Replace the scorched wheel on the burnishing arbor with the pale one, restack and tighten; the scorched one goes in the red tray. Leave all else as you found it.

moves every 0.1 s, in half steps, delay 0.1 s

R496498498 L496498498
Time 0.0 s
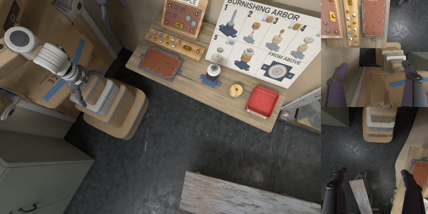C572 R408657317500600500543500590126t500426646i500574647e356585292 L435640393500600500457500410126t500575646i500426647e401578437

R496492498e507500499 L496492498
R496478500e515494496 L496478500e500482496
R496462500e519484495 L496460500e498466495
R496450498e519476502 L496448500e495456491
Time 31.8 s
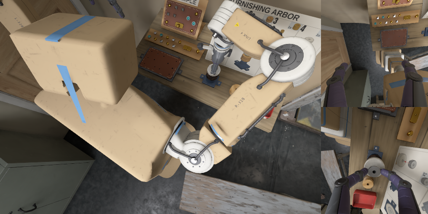C572 R537677345500600500534500594029t500476647i500522647e557592296 L432623386500600500585500447126t500575646i500426647e384560358

R499498497500470500500t500514495i500482493
R499498497502450501500t500518493i500476490e494488499
R499498497502424501500
R499496497501400498500t500515495i500479492
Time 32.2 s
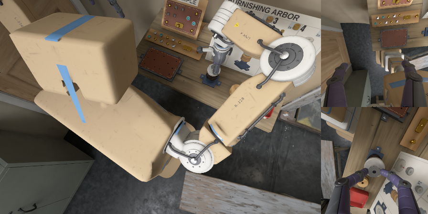C572 R537677345500600500508500600026t500478646i500521646e556590296 L432623386500600500584500447126t500575646i500426647e384560358

R498496499501388498500t500513496i500482494
R498496499500388500500t500514495i500479492e485484500
R499496497500388500500t500516494i500477491
R499496497500386500500t500517494i500476491
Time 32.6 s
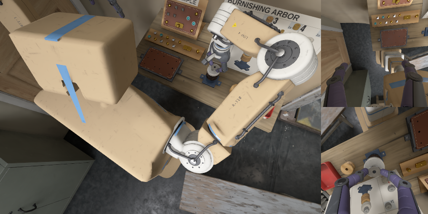C572 R537677345500600500434500575026t500478646i500521646e554587296 L432623386500600500584500446126t500575646i500426647e384560358

R499496497500388500500i500476490e485484500
R499496497500388500500
R500496496500386500500e495496502
R500496496500390500500e503506503
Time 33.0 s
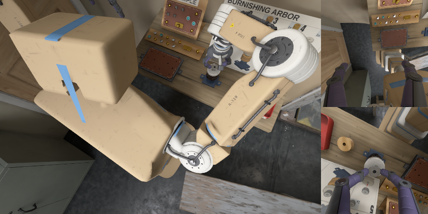C572 R537677345500600500400500502026t500479646i500521646e551584295 L432623386500600500585500447126t500575646i500426647e384560358

R502496496500388500500
R501496498500386500500
R501496498501386498500e498502504
R502496496503388499500
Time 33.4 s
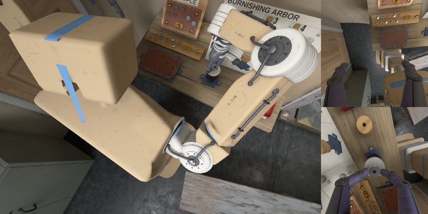C572 R537677345500600499431499428026t500479646i500521646e551583295 L432623386500600500585500447126t500575646i500426647e384560358

R502496496500388500500e504504502
R501496498500386500500
R501496498500388500500e499502502
R501496498500388500500
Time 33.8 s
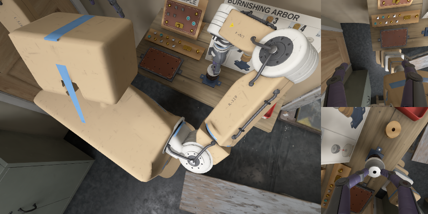C572 R537677345500600499506499400026t500479646i500521646e551583295 L432623386500600500584500447126t500575646i500426647e384560358

R501496498500388500500e501504503
R501496498502388501500
R501496498502386501500e502502501
R501496498501386498500
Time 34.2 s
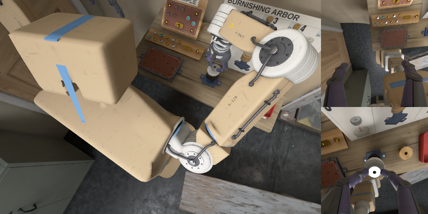C572 R537677345500600500576500436026t500479646i500521646e551584295 L432623386500600500585500447126t500575646i500426647e384560358

R501496498500386500500e501504503
R501496498500388500500
R501496498502386501500
R500496500502394501500
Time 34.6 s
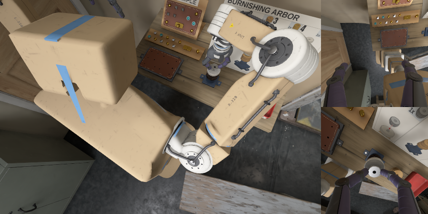C572 R537677345500600500599500514026t500478646i500521646e551583295 L432623386500600500584500447126t500575646i500426647e384560358

R500496500500418500500
R500496500500444500500
R498496499500472500500
hold
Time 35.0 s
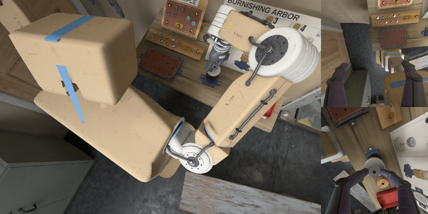C572 R537677345500600500579500562026t500478646i500521646e549581295 L432623386500600500585500447126t500575646i500426647e384560358

hold
R499496497500504500500t500513495i500482493
R499496497500508500500t500504499i500494499
R498496499502516501500t500499500i500501500
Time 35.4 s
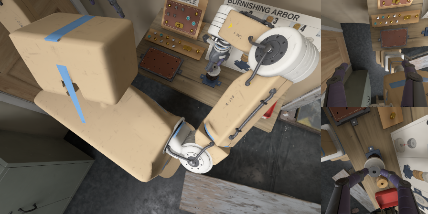C572 R537677345500600500578500562026t500478646i500521646e549581295 L432623386500600500585500447126t500575646i500426647e384560358

R498498499503528499500t500497500i500503500
R499498497500558500500t500496500i500505500
R499498497500588500500t500495500i500506500
R499498497500604500500
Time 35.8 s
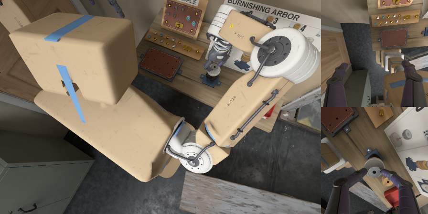C572 R537677345500600500594500534034t500474646i500524647e550582295 L432623386500600500585500447126t500575646i500426647e384560358

R499498497500606500500t500498500
R500498496500606500500i500501500
R499498497500608500500
R499498497500606500500
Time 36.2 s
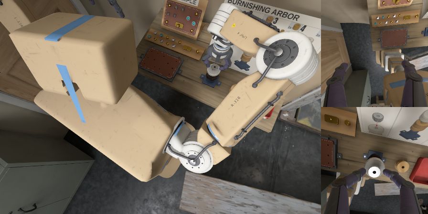C572 R537677345500600500591500459040t500471646i500528647e553586295 L432623386500600500585500447126t500575646i500426647e384560358

R499498497500608500500e504512506
R499498497500604500500
R499496497500606500500
R500498496498606499500
